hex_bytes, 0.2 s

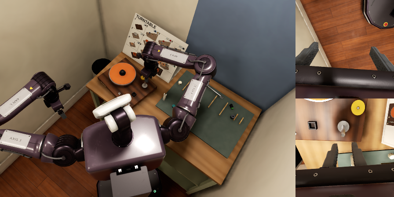R 72 1133 739, 0 100 0, 63 0 78, 28. L -410 1105 512, 0 100 0, 54 0 -84, 110. Base. Camera 1293, 5 88 47, 100 -6 0

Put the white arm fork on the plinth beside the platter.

60685489C7FD808795BDA800800800800800800000800800800
